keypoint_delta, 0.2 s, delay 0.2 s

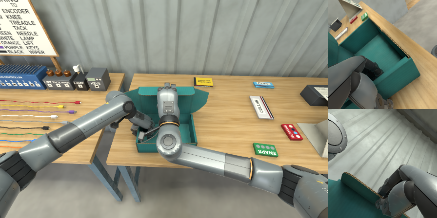R 1 373 453, 1 40 92, 0 -92 40, 0, tips 16 37 123, 24 50 124, 6 51 123, -13 50 120. L -101 604 419, -13 99 1, -99 -13 -1, 42, tips 16 -18 123, 26 -76 125, 6 -76 125, -15 -76 121. Base. Head 0 46. Camera 627, 0 72 70, 100 0 0

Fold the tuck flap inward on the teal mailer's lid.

R500521502500493502500492501t504528488i499483492m500492496r500496498 L501509500491498499503502500t500500500i501489501m500500500r500500500 B500500500
